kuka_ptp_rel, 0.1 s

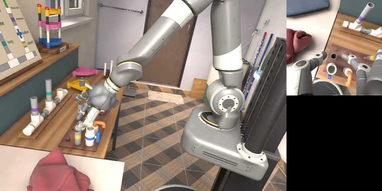R joints -15 13 13 133 -33 0 114, 532 256 104, 49 30 -82, 58 -82 4, 45, tips 0 -35 176, 30 125 157, 0 34 178, -30 125 157. Torso joints 646. Base. Camera 122 792 544, 29 -86 -42, -91 -38 15

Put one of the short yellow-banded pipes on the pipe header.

PTP_REL {A1 0.34, A2 0.08, A3 0.31, A4 -0.06, A5 -0.32, A6 0.22, A7 -0.22}
GRIP(46.5)
